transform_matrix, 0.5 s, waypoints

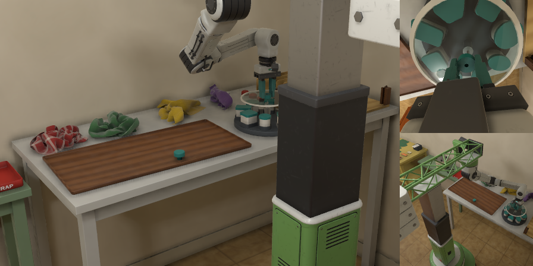R 632 -382 132, 0 0 -100, -14 -99 0, 33. Base. Camera -1069 923 810, 80 -47 -37, -51 -86 -3
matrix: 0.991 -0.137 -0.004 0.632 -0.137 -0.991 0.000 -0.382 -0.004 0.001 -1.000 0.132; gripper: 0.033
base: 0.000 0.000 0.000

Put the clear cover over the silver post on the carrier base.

matrix: 0.991 -0.135 -0.001 0.633 -0.135 -0.991 -0.006 -0.387 -0.001 0.006 -1.000 0.130; gripper: 0.024
